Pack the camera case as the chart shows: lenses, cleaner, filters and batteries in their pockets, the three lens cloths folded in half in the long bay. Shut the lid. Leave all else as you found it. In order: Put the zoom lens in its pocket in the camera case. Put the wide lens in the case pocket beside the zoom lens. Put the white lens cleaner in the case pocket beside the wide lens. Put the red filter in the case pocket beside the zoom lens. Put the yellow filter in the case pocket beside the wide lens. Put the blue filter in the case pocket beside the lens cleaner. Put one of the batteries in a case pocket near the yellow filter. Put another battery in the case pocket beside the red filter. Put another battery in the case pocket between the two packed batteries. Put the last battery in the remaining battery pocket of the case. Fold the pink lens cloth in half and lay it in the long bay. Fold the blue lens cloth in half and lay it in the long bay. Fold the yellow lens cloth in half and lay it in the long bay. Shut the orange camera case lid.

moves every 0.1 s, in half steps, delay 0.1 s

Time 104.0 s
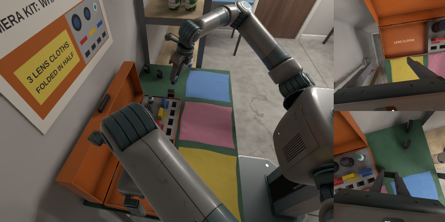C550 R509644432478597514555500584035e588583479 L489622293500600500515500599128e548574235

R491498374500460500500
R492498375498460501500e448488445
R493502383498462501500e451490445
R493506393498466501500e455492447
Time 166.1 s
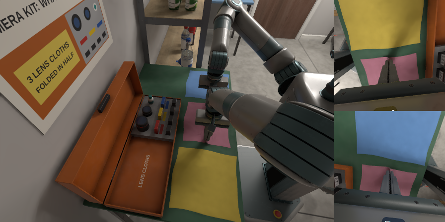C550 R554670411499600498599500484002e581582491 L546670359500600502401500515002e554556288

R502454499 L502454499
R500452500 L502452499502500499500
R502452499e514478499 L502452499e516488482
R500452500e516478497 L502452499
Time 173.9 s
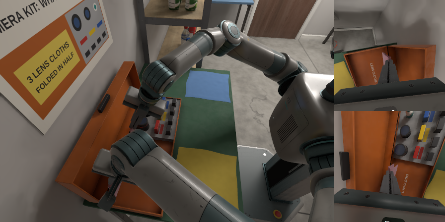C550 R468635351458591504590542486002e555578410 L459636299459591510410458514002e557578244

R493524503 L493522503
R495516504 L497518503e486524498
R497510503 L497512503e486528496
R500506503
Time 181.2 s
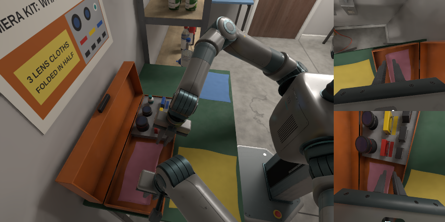C550 R495660348471596502594529485021e554579420 L486660296471595507406470514022e564591229

R514436517497500480500 L515436519497500480500
R512438518496500483500 L512438518498500481500
R511448517497500484500 L511446517497500484500
R508458514498500488500 L510458512498500488500
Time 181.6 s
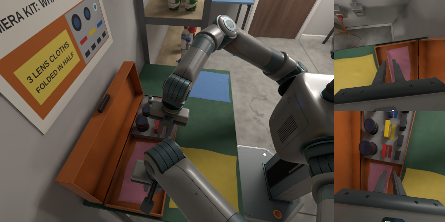C550 R497650350482598500597518485021e555578422 L488650299482598505403481515022e561585235

R508470509 L508470509498500491500
R505482506499500496500 L505482506
R504490502
hold
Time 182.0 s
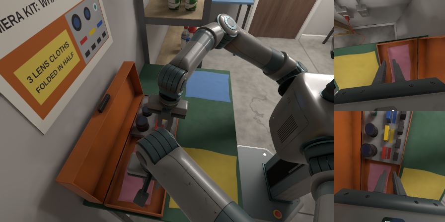C550 R497645352487599499598513485021e555577422 L489645300488599505402487515022e559582239

hold
hold
R508498509500500500529 L508496509500500500528
R515498522 L515496519
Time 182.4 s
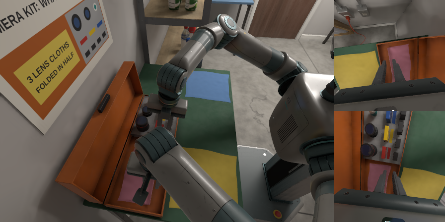C550 R497644352488599499598512485021e555577422 L489644300488599504402488515022e559582239

R527496540500500497500e509488539 L526496538499500498500e495486517
R539496558 L538496557e492480525
R550494575499500496500 L550496575499502496500e488476533
R559494589498500494500 L560496588501502494500e484474541
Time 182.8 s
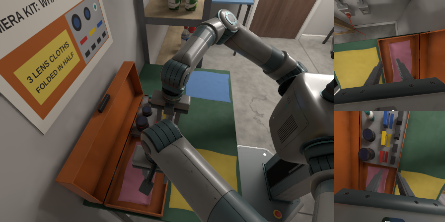C550 R501644358489599499598511485050e556575428 L493644306489599504402489515050e559580241

R563496598499500493500 L564494595499500493500
R566496601499500493500 L566494598499500493500
R567496600499500493500 L566494598
R567494600499500493500 L569496599499500493500
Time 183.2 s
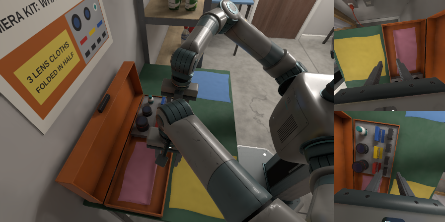C550 R511644373492600499599508485050e560572444 L503644321492600503402492515050e557576247

R567494600499500493500e540496598 L569496599e480470565
R566494601499500493500e545498597 L567496600499500493500e481468569
R566496601499500493500e548500595 L567494600e482468573
R567496600499500493500 L567496600499500493500e482472576
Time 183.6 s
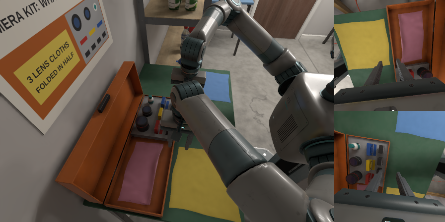C550 R521643389495600498599505485050e567571461 L513643337495600503401495515050e554571257

R566498601499500493500 L565498600e481474579
R565500600 L565500600501500494500e481476582
R561504602501500494500 L560504600501500494500e481480585
R559508602 L559510602e481484587
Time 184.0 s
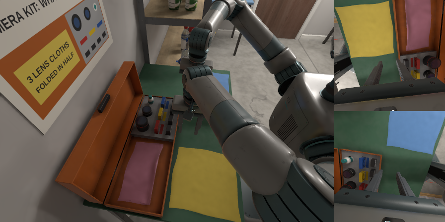C550 R531643405498600497599502485050e576572477 L523643353498600502401498515050e551565269

R553516604502500496500 L554518603e480488590
R548520605 L550522604503500497500e481492592
R548524605 L547524603e484494595
R547524603 L546526605
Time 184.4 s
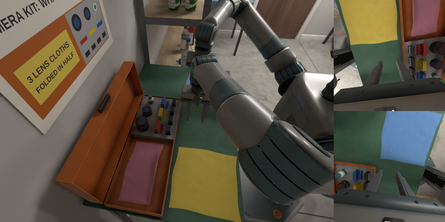C550 R539646422499600498599500485050e586575491 L532646369500600502401500515050e549562284

R547526603503500500500 L547526603
R546526605 L547526603503502500500
R547526603 L547526603
R547524603503500497500e577548564 L547526603e497506602
